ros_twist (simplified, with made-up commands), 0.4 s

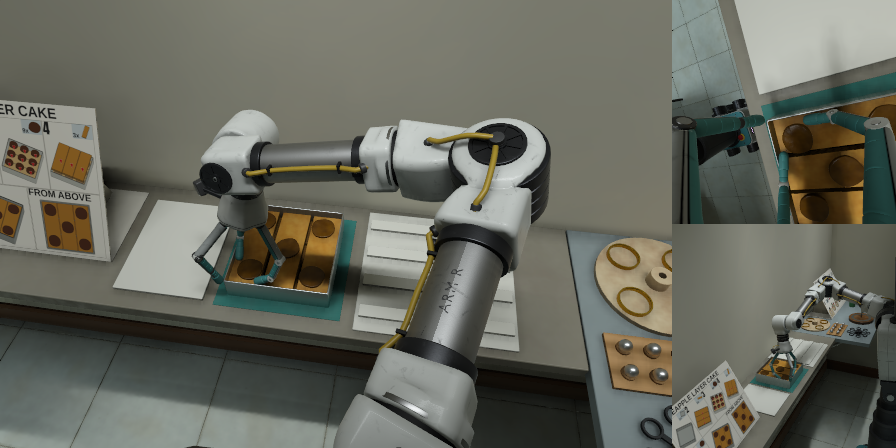R 505 41 843, -16 17 -97, 66 -72 -24, 63, tips 0 -38 188, 33 19 188, -33 19 188. Base. Camera 8 -210 1610, 64 9 -77, 11 -99 -2

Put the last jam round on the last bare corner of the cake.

twist: {linear: {x: 0.011, y: -0.134, z: 0.073}, angular: {x: -0.09, y: -0.08, z: 0.00}}
gripper: {position: 0.069}
thumb: {thumb_x: 0.000, thumb_y: -0.004, thumb_z: 0.011}
index: {index_x: 0.003, index_y: 0.002, index_z: 0.011}
middle: {middle_x: -0.003, middle_y: 0.003, middle_z: 0.011}
cmd_vel: {linear: {x: 0.000, y: 0.000}, angular: {z: 0.000}}
